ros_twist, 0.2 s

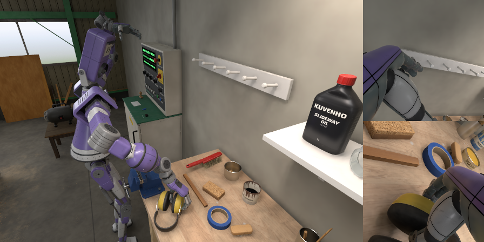R 269 -598 48, -18 -5 -98, 76 -64 -10, 50, tips 15 14 124, 21 78 126, 4 78 126, -12 75 122. L 270 82 752, 16 -82 -55, -98 -9 -15, 96, tips 15 12 123, 21 -106 124, 4 -106 125, -13 -107 122. Camera -7 -1221 861, 38 80 -47, 90 -43 0

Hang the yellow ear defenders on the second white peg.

right_twist: {linear: {x: 0.000, y: 0.000, z: 0.000}, angular: {x: 0.00, y: 0.00, z: 0.00}}
right_gripper: {position: 0.032}
right_thumb: {thumb_x: 0.002, thumb_y: 0.047, thumb_z: -0.007}
right_index: {index_x: 0.000, index_y: -0.022, index_z: -0.005}
right_middle: {middle_x: 0.000, middle_y: -0.016, middle_z: -0.004}
right_ring: {ring_x: 0.000, ring_y: 0.000, ring_z: 0.000}
left_twist: {linear: {x: 0.000, y: 0.000, z: 0.000}, angular: {x: 0.00, y: 0.00, z: 0.00}}
left_gripper: {position: 0.096}
left_thumb: {thumb_x: 0.000, thumb_y: 0.000, thumb_z: 0.000}
left_index: {index_x: 0.000, index_y: 0.000, index_z: 0.000}
left_middle: {middle_x: 0.000, middle_y: 0.000, middle_z: 0.000}
left_ring: {ring_x: 0.000, ring_y: 0.000, ring_z: 0.000}
